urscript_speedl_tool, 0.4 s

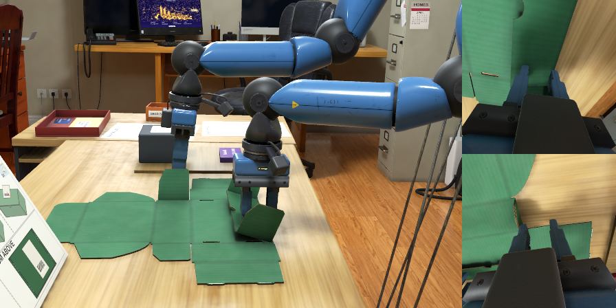R -105 349 1214, -10 100 -1, -8 0 100, 34. L 56 392 991, -2 100 0, 100 2 9, 34. Base. Camera 421, 1 26 97, 100 -2 0

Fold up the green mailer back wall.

speedl(in_tool([0.000, -0.112, 0.054, 0.00, 0.09, 0.00]), a=5) # right
rq_move(162) # right
speedl(in_tool([0.000, 0.000, 0.000, 0.00, 0.00, 0.00]), a=5) # left
rq_move(162) # left
set_base([0.000, 0.000, 0.000])
